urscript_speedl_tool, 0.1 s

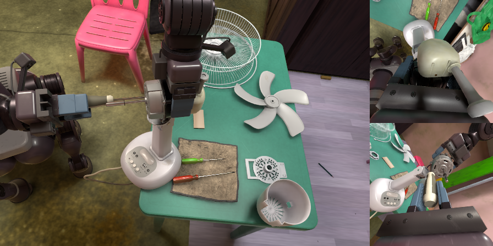R -165 420 277, 97 4 22, 11 -95 -30, 25. L 21 393 295, -2 97 -23, 24 -21 -95, 74. Camera 1447, 9 86 51, 99 -10 0

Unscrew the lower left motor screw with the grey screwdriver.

speedl(in_tool([-0.005, 0.010, -0.001, -0.02, 0.05, -2.23]), a=5) # right
rq_move(255) # right
speedl(in_tool([0.000, 0.000, 0.000, 0.00, 0.00, 0.00]), a=5) # left
rq_move(79) # left
